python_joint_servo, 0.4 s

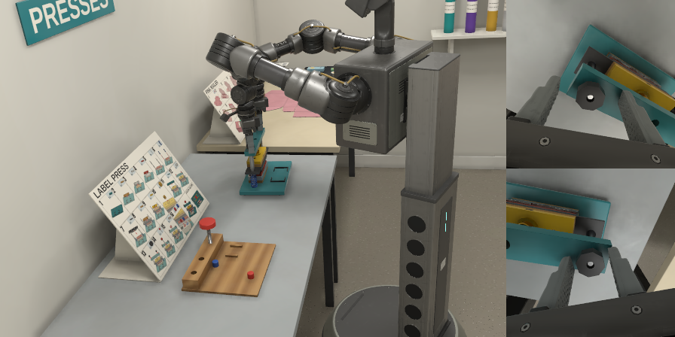R joints 103 -5 -115 61 -72 24 106, 607 -29 979, 0 0 -100, 78 -63 0, 42. L joints 115 15 -128 104 -54 17 -138, 515 149 975, -1 -1 -100, 71 -70 0, 70. Torso joints 755. Base. Camera -687 1573 1759, 58 -69 -43, -79 -61 -9
right.servo_j([1.791, -0.089, -2.015, 1.060, -1.261, 0.415, 1.850])
right.gripper.move(0.042)
left.servo_j([2.004, 0.259, -2.233, 1.819, -0.944, 0.289, -2.415])
left.gripper.move(0.070)
torso.move(0.755)
base.move(0.000, 0.000, 0.000)

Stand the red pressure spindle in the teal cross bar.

right.servo_j([1.807, -0.086, -2.007, 1.067, -1.273, 0.423, 1.849])
left.servo_j([2.025, 0.264, -2.226, 1.825, -0.953, 0.307, -2.411])
left.gripper.move(0.072)
